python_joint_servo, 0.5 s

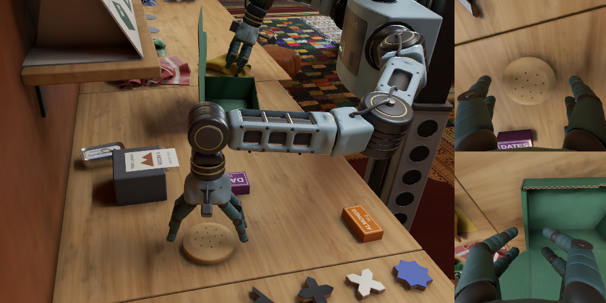R joints 97 50 -87 129 79 -90 -10, 426 -133 930, 34 0 -94, 2 100 0, 37, tips 19 -26 131, 19 27 131, -19 26 131, -19 -27 131. L joints 67 67 -60 66 -101 94 -4, 495 526 844, 0 0 -100, 100 -1 0, 112, tips 19 67 130, 19 -68 130, -19 -67 130, -19 68 130. Torso joints 597. Base. Camera 486 1124 1396, -3 -85 -53, -100 2 3
right.servo_j([1.695, 0.864, -1.515, 2.249, 1.381, -1.576, -0.173])
right.gripper.move(0.037)
right.move_thumb(0.019, -0.026, 0.131)
right.move_index(0.019, 0.027, 0.131)
right.move_middle(-0.019, 0.026, 0.131)
right.move_ring(-0.019, -0.027, 0.131)
left.servo_j([1.167, 1.173, -1.046, 1.157, -1.770, 1.647, -0.075])
left.gripper.move(0.112)
left.move_thumb(0.019, 0.067, 0.130)
left.move_index(0.019, -0.068, 0.130)
left.move_middle(-0.019, -0.067, 0.130)
left.move_ring(-0.019, 0.068, 0.130)
torso.move(0.597)
base.move(0.000, 0.000, 0.000)

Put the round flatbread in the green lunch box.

right.move_thumb(0.019, -0.027, 0.131)
right.move_middle(-0.019, 0.027, 0.131)
left.servo_j([1.105, 1.170, -1.059, 1.150, -1.762, 1.571, -0.076])
left.move_ring(-0.019, 0.067, 0.130)
